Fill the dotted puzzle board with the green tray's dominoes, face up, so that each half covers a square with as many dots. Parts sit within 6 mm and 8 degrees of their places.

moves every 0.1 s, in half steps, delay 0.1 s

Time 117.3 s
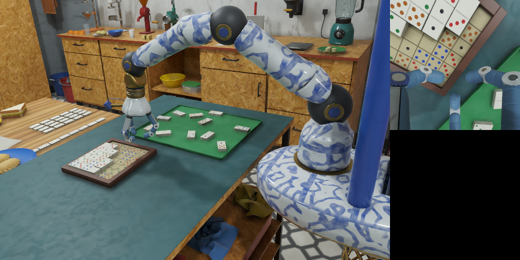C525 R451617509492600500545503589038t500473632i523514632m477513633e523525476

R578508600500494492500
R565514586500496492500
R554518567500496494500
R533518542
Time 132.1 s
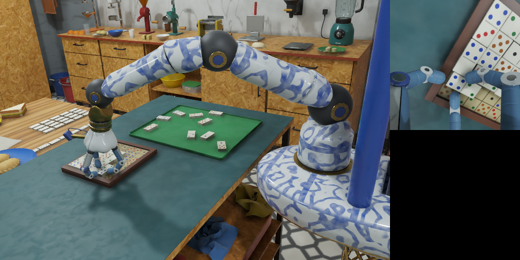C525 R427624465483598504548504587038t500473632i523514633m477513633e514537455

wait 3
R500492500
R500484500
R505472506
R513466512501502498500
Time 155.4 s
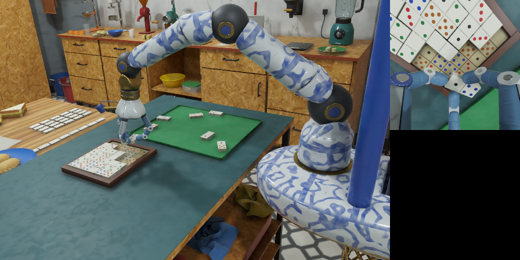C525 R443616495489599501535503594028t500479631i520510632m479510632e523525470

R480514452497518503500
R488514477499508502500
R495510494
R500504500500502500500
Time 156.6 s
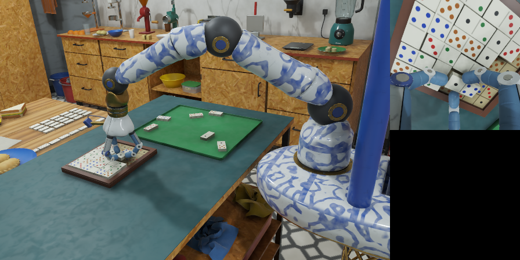C525 R438623484489599505549501587028t500479631i520510632m479510632e518530462

R494506498
Rt500499501i497500499m503500499
Rt500496502i501502500m500502500
Rt500494501i503504500m497504500
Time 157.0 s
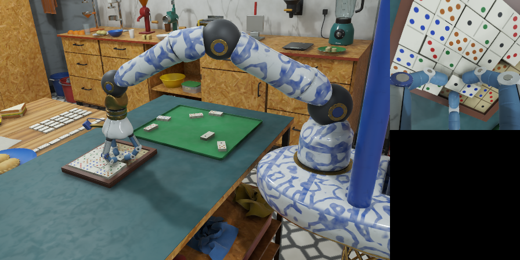C525 R437624483490599505549501587028t500478631i520510632m479510632e517532462

Rt500495501i504504500
Ri503502500
R500500500
hold
hold
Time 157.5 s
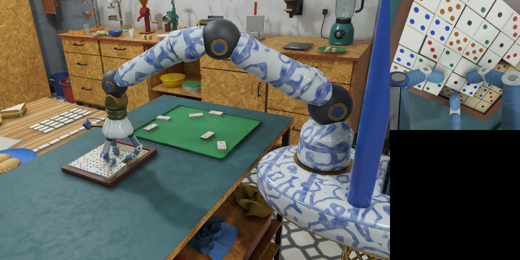C525 R437624483490599505549501587038t500473633i523513632m477514632e517532462

hold
R500492500
R500484500
R505472506500502500500
R510466516500504500500
R523470539498510499500
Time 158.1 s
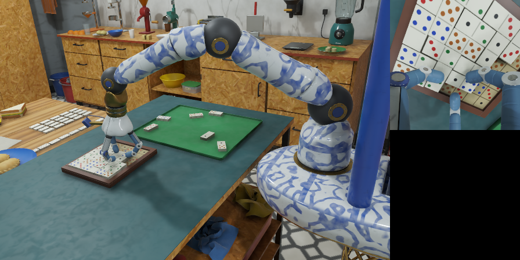C525 R437621484490599505550501587038t500473633i523513632m477514632e518531463

R539482563496518499500
R554490588496524499500
R566494605497530497500
R570498612497532497500
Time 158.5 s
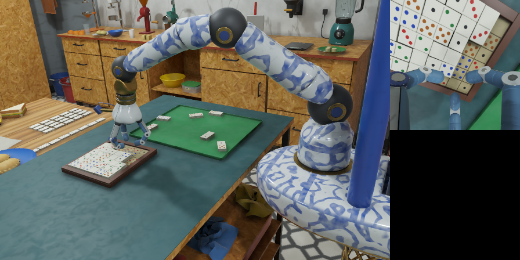C525 R447616499491599504562503579038t500473633i523513632m477514632e523524470

R571502615495532496500
R571504615495532496500
R571504615497532497500
R571504613497532495500
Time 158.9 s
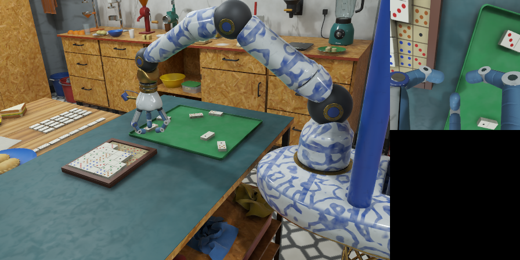C525 R462617524494600502579504561038t500473633i523513632m477514632e527522481

R571504613497532495500
R571504615499532497500
R571504615499532497500
R570506612497532497500
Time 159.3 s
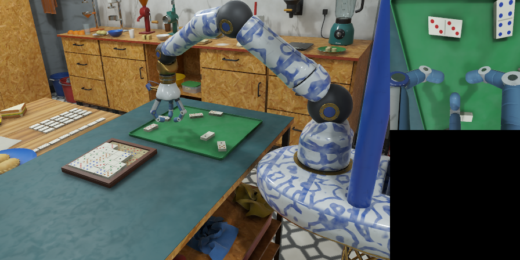C525 R475618545496600502590503544038t500473633i523513632m477514632e529524490

R566512609497530495500
R558514594499526496500
R546514573501522498500
R528514544
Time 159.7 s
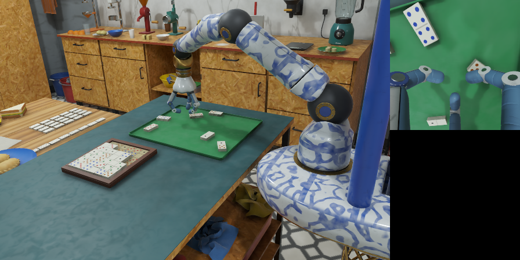C525 R489620568500600500597501523038t500473633i523513632m477514632e531531504

R514514521500506500500
hold
R499502502
hold
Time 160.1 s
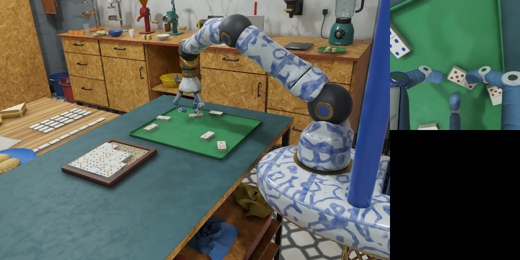C525 R493623575500600500599500516038t500473633i523513632m477514632e532535508

hold
R501508498
R503518499
R502522501
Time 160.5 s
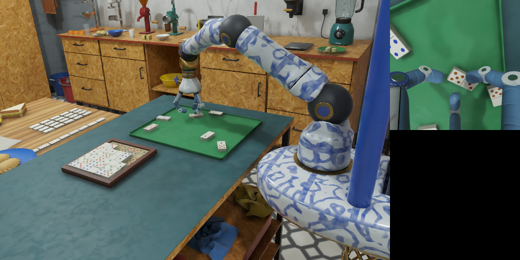C525 R493624575500600500599500516038t500473633i523513632m477514632e532535508

R500518500t500505500i498499500m502499500
R500514500t500507500i496498500m504498500
R500508500
Ri496498500m504498500
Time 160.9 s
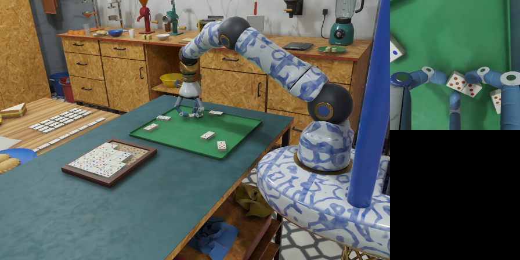C525 R493628575500600500599500516031t500478633i521512632m479513632e531536509

R500500500t500498500i499499500m501499500
Rt500500498i496498498m503498498
Rt500501498i496498497m504498497
Rt500503498i495497497m505498497
Rt500502500m505498498
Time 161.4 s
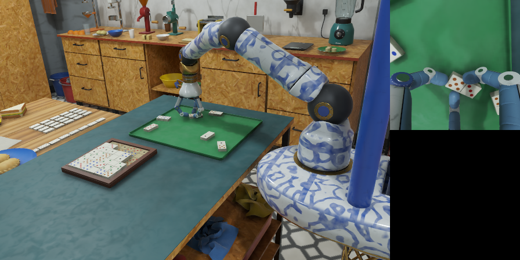C525 R493628575500600500599500516028t500479631i520510632m480510632e531537509

Rt500501500
Ri495499498
hold
hold
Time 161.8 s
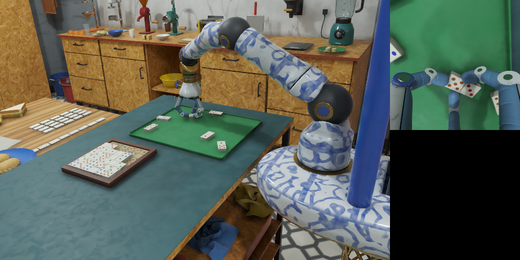C525 R493628575500600500599500516026t500481631i520509632m480510632e531537509

R500494500
R501486498500498500500
R498474493
R490468480500494500500
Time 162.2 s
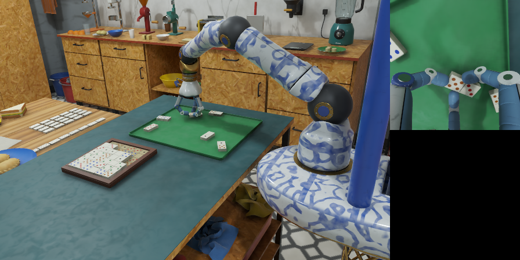C525 R493626574500600500599500517026t500481631i520509632m480510632e531536508

R476468455500488500500
R463472430499482502500
R450476405499476502500
R442480390499472502500
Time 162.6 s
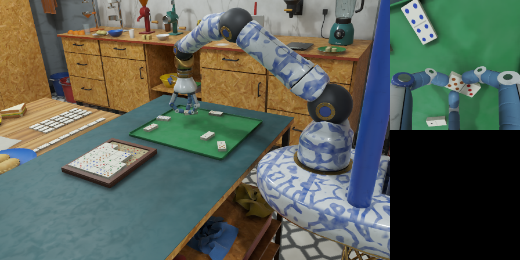C525 R487620563499600500596501527026t500481631i520509632m480510632e531530502

R439484382499470502500
R439488382499468504500
R439492382499468504500
R439494382499470502500
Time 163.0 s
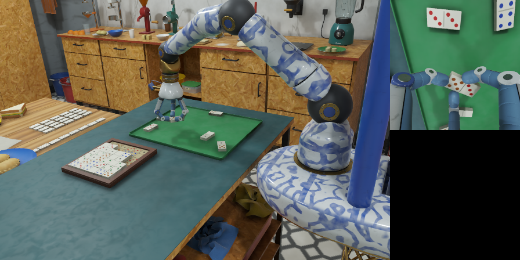C525 R474617538496600499588504548026t500481631i520509632m480510632e530522488

R439494382499470502500
R438492384499470504500
R438490384501468504500
R439494382501468504500
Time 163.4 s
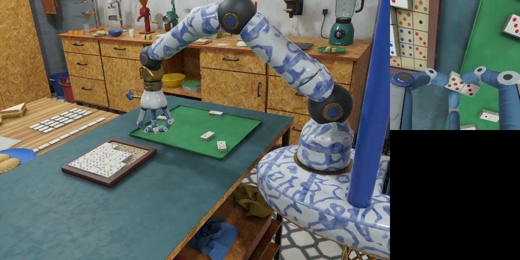C525 R459615509494600499572505569026t500481631i520509632m480510632e528519474

R438500384501470504500
R442506392499472504500
R452510407499476502500
R465516430501482503500
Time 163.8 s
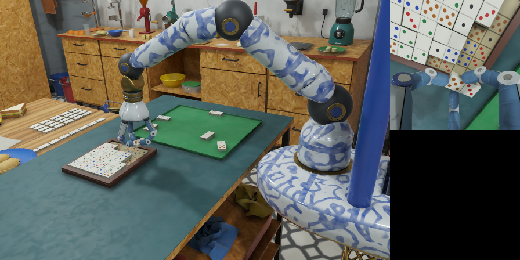C525 R448616488493600498558506581026t500481631i520509632m480510632e525521467

R479518460501490503500
R491518482499494502500
hold
R501502498
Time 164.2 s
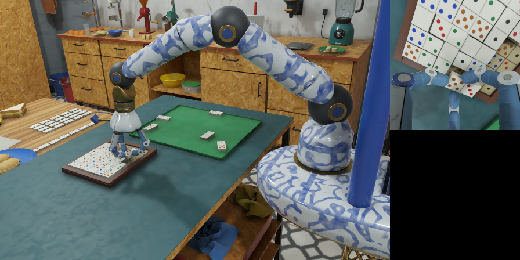C525 R444619480492600498552506586026t500481631i520509632m480510632e522525463

hold
hold
hold
R496508501503500499500
R494516500508500496500
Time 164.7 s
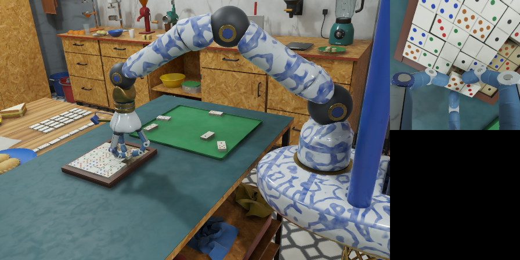C525 R444619480492600498552506585026t500481631i520509632m480510632e522525463

R496518499
R498514499
R500512500
R500510500
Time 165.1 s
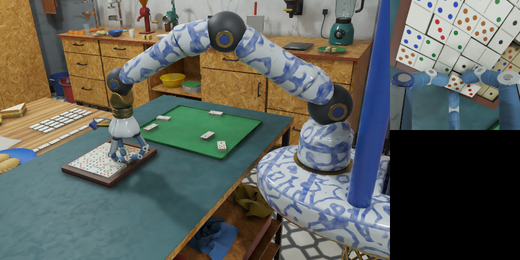C525 R444623480493600501552502586026t500481631i520509632m480510632e520527462

R501506498
hold
Rt500498501i497501499m503500499
R500498500t500495501i501503500m499502500
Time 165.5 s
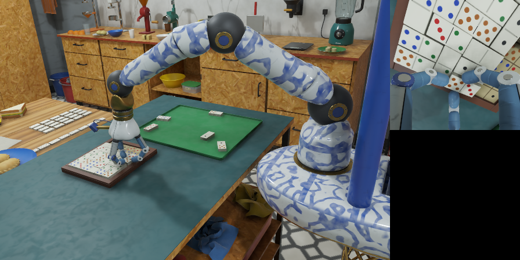C525 R443624480493600501552503586026t500481631i520509632m480510632e520528462

Rt500493501i503504500m497504500
Rt500494501i504504500
hold
hold
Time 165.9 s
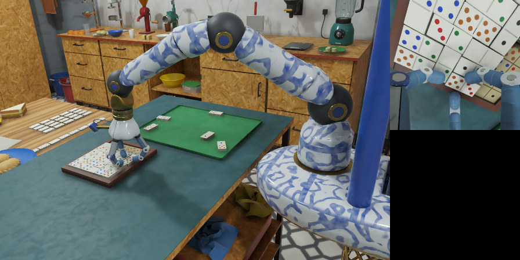C525 R443624480493600501552503586037t500473632i523513632m477513632e520528462

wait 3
R500492500
R500484500
R505474506500502500500
R510468516500506500500
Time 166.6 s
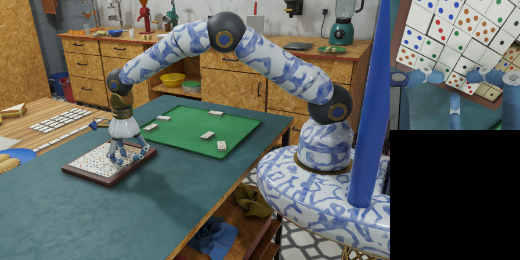C525 R444622480493600501552503586038t500473632i524514632m477513632e521527462

R526472538498516499500
R544482560498526499500
R562490584497536497500
R573494601497544497500
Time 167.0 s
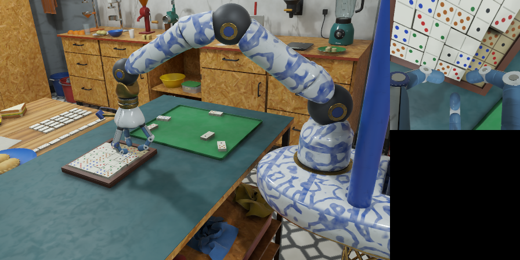C525 R450617490494600501563503577038t500473632i524514632m477513632e526521466

R576496610497548497500
R578498613499548497500
R578502611499548497500i499500500
R580504611499548497500
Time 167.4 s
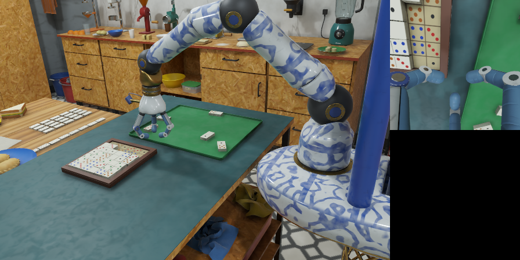C525 R464616510495600500584504554038t500473632i524514632m477513632e530517472

R580504611499546497500
R578502611499546497500
R578502611499548497500
R578504611499548497500
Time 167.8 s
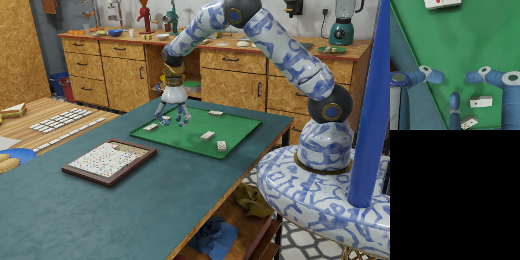C525 R483617537497600500598503517038t500473633i523514632m477513632e533517484

R578504611499548497500
R578504611501548496500
R579510609501546496500
R576512606501544498500
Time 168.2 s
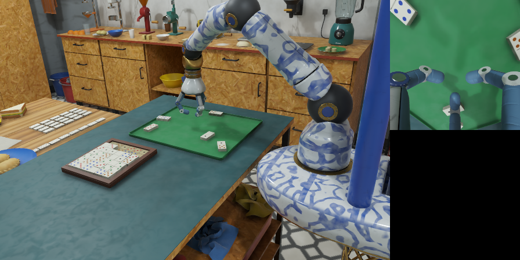C525 R498618558498600500599502486038t500473633i523514632m477513632e534521494

R565514592501538498500
R551514571501530498500
R530514543501520498500
R514512521502510501500
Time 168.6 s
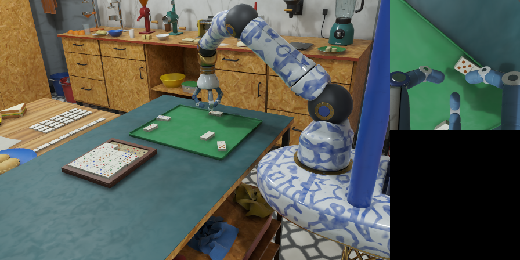C525 R513621579500600500590500457038t500473633i523514632m477513632e536530508

R504506508
hold
R500500500
hold
R501500498
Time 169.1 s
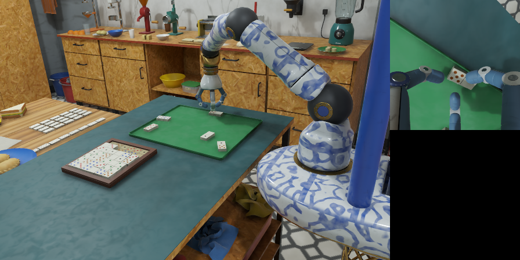C525 R514623581500600500589500455038t500473633i523514632m477513632e536530508

R503508497
R507516498
R507518498
R503516499
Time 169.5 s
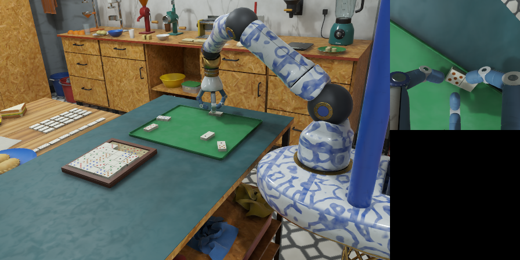C525 R515625581500600500589500455038t500473633i523514632m477513632e536530509

R500510500
R498506499
R497504495
R495502490
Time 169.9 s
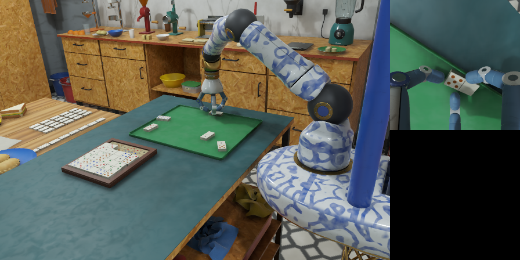C525 R515627580500600500589500455038t500473633i523514632m477513632e535531509

R493500487
R492500485
R494500486
R495500490
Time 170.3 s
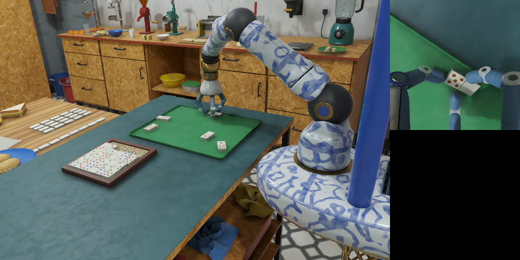C525 R513627577500600501589500455038t500473633i523514632m477513632e534530507

R497500495497498501500
hold
R500500500500500500500
hold
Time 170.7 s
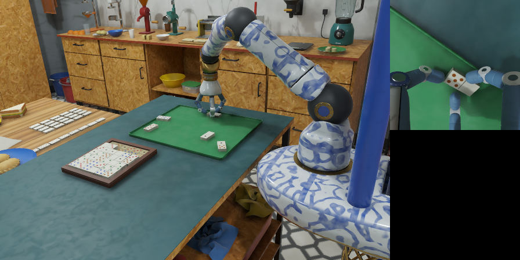C525 R513628577499600500590500455038t500473633i523514632m477513632e535530507

hold
hold
R498498506500510500500
R496498511500518500500
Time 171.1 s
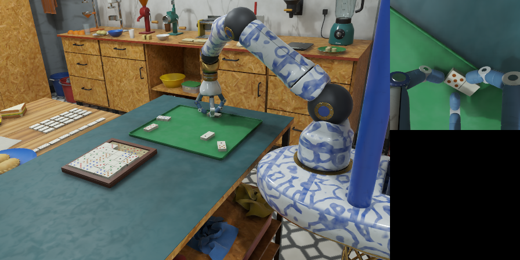C525 R513628577500600500589500455038t500473633i523514632m477513632e534530507

R497500510500514500500
hold
R500500500
Rt500503500i498499500m502499500
Rt500505500i496497500m504498500
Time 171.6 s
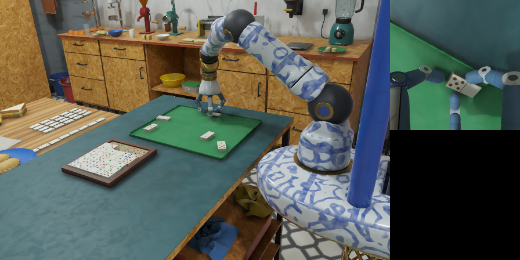C525 R512628578499600500585500447038t500473633i523514632m477513632e534531507

R500500500
Rt500504500i496497500m504498500
Rt500500501i499500500m501499500
Rt500499499i497499499m502499499
